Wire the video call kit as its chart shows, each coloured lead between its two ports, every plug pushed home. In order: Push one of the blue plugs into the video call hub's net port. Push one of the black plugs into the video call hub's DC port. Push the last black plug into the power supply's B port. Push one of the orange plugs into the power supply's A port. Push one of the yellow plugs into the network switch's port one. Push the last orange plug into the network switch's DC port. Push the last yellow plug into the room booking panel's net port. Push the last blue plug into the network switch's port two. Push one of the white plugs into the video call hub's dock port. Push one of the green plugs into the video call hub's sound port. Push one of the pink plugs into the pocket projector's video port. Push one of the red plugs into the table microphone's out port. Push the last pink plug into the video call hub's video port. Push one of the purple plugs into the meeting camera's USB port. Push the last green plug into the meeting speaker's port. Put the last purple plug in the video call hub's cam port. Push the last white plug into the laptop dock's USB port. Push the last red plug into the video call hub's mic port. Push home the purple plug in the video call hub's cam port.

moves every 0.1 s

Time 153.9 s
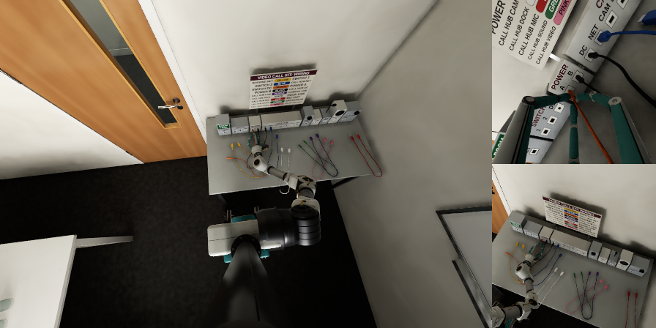C570 R506793420488524596503597476015t500486700i511507700m488507699e572730298

R499499498501500500500
Ri501500500
hold
hold
Rt500506499i496498499m504498500
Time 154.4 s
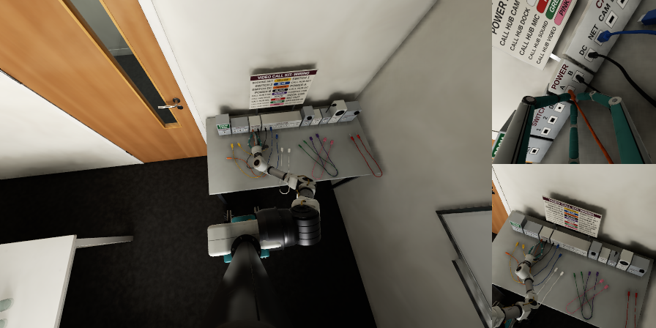C570 R506793420488524596503597476015t500486700i512507700m488507699e572730298

hold
Ri496498500m504498500
Rt500503499i496498499m504498499
Rt500507497i491495496m509495496
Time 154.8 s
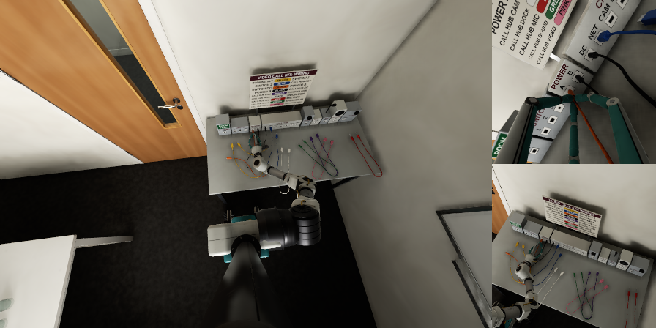C570 R506793420488524596503597476004t500492699i507504699m492504699e572730298

Rt500501500i498499499m502499499
Rt500503499i494497498m506497498
Rt500504499i493496498m507496498
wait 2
Ri492496497m508496497
Ri493497497m507497497
Rt500503499i494497498m506497498
Ri495498498m505498498
R499498500
R499496502t500502500
R499495505i496498499m504498499
